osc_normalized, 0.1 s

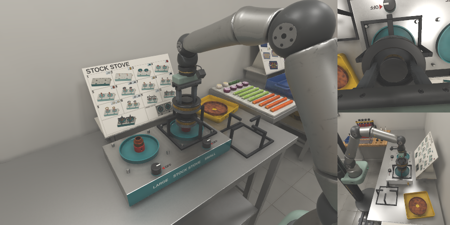R 592 -2 220, 0 0 -100, 0 100 0, 63. Camera 63 417 569, 73 -46 -51, -54 -84 -2

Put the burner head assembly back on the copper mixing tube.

[0.000, 0.000, 0.000, 0.000, 0.000, 0.000, -0.32]
